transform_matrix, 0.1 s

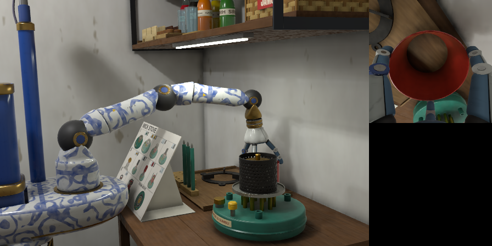R 723 -54 111, 12 -1 -99, 28 -96 4, 142, tips 0 -86 145, 73 42 146, -73 42 145. Base. Camera -107 -1376 500, 37 92 -14, 93 -38 -3
matrix: 0.953 0.278 0.118 0.723 0.281 -0.960 -0.008 -0.054 0.112 0.041 -0.993 0.111; gripper: 0.142; thumb: 0.000 -0.086 0.145; index: 0.073 0.042 0.146; middle: -0.073 0.042 0.145
base: 0.000 0.000 0.000

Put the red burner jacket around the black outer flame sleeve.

matrix: 0.953 0.278 0.118 0.723 0.281 -0.960 -0.008 -0.054 0.112 0.040 -0.993 0.111; gripper: 0.133; thumb: 0.000 -0.072 0.149; index: 0.052 0.030 0.152; middle: -0.053 0.030 0.152
